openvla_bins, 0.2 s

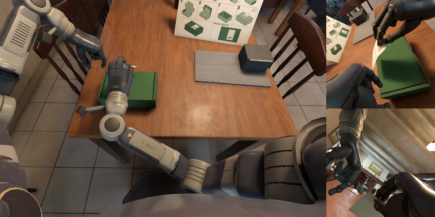R -146 -148 545, 4 -50 86, 3 -86 -50, 0, tips 15 43 124, 23 54 125, 7 53 124, -10 43 56, -22 42 51. L -266 -171 594, -12 56 82, -96 14 -23, 21, tips 15 -22 125, 15 -72 125, 6 -44 74, -10 -40 66, -21 -39 60. Base. Head -9 60. Camera 1337, 0 -49 -87

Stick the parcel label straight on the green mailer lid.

127 128 129 129 128 128 0 128 128 128 128 128 128 128 128 128 128 128 128 128 128 128 128 128 128 128 128 128 55 128 128 128 128 128 128 128 128 128 128 128 128 128 128 128 128 128 128 128 128
